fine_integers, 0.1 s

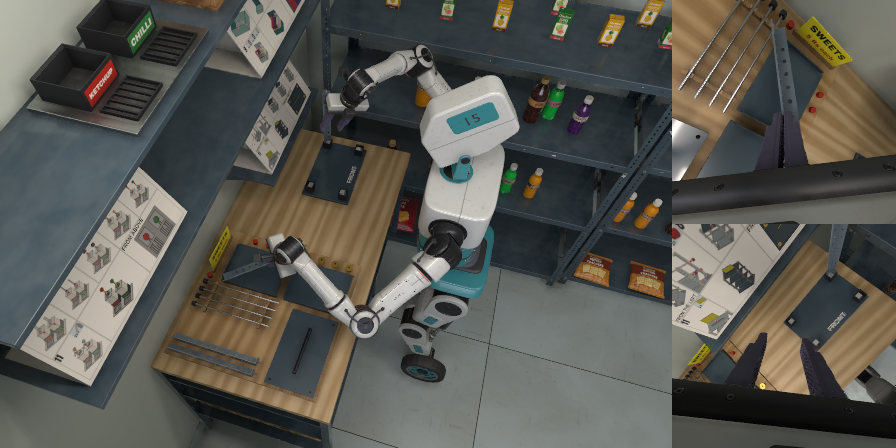R 497 -85 413, 39 -9 -92, -80 -54 -28, 50. L 572 339 181, 41 -23 -88, 57 -69 44, 3. Base. Camera 97 1101 1727, 17 -52 -83, -95 -30 -1
49739,-8502,41281,-25927,14500,-5898,4989,57178,33896,18088,25522,9814,4407,289,0,0,0

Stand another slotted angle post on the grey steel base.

48163,-4893,41761,-24421,16447,-6401,4989,55774,28889,19968,24153,11237,3510,0,1,-3,0
